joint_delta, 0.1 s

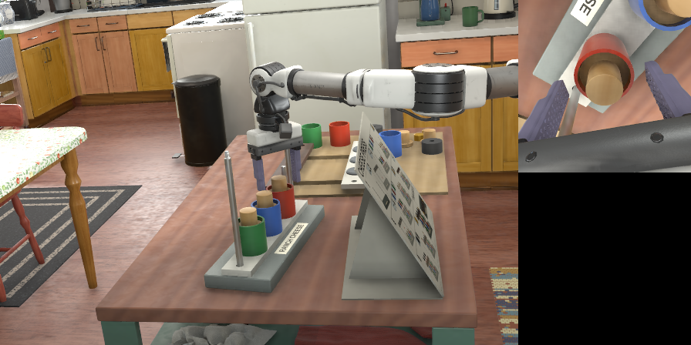R joints -48 96 91 77 85 91 21, 839 105 979, 0 0 -100, 76 66 0, 78. Torso joints 678. Base. Camera 530 1575 1501, 22 -92 -31, -98 -20 -10

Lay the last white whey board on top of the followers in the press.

R499515489503488514497500
